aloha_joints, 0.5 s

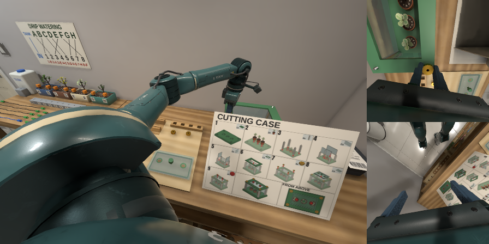R joints 131 39 -94 114 -52 97 -104, 329 -126 383, 0 0 -100, 0 100 0, 110. L joints 81 44 -73 61 -101 97 -50, 578 367 168, 0 0 -100, -91 -41 0, 25. Torso joints 481. Base. Head 53 38. Camera 81 68 541, 47 62 -62, 80 -61 0
[1.413, 0.764, -1.266, 1.070, -1.765, 1.685, -0.872, 0.23, 2.285, 0.682, -1.638, 1.984, -0.908, 1.697, -1.815, 1.00, 0.481, 0.000, 0.000, 0.000, 0.920, 0.671]

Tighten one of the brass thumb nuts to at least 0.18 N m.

[1.434, 0.769, -1.309, 1.071, -1.737, 1.668, -1.983, 0.00, 2.285, 0.682, -1.638, 1.984, -0.908, 1.697, -1.815, 1.00, 0.481, 0.000, 0.000, 0.000, 0.919, 0.670]
